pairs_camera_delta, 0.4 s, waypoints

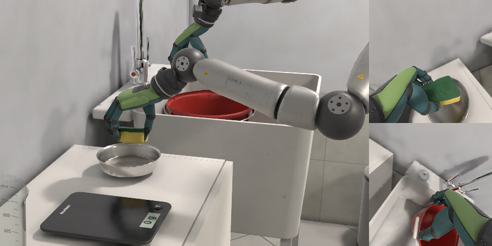R 20 -149 1723, 18 94 27, -90 5 44, 85, tips 15 -3 124, 21 97 125, 4 97 126, -12 97 122, -28 98 106. L -128 19 1401, -20 88 44, 97 22 -1, 46, tips 16 -11 124, 21 -72 125, 4 -72 125, -12 -67 122, -28 -67 109. Camera 828, 1 -95 -33

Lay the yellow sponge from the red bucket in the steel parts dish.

R: grip=+1 thumb thumb_x=+0 thumb_y=+0 thumb_z=+0 index index_x=+0 index_y=+0 index_z=+0 middle middle_x=+0 middle_y=+1 middle_z=+0 ring ring_x=+0 ring_y=+0 ring_z=+0 little little_x=+0 little_y=+0 little_z=+0 | L: position x=-1 y=+10 z=+4 rotation rx=-0.5 ry=-0.5 rz=-0.1 grip=-15 thumb thumb_x=-1 thumb_y=-7 thumb_z=+0 index index_x=+0 index_y=+3 index_z=+0 middle middle_x=+0 middle_y=+2 middle_z=-1 ring ring_x=+0 ring_y=+2 ring_z=-1 little little_x=+0 little_y=-1 little_z=+0
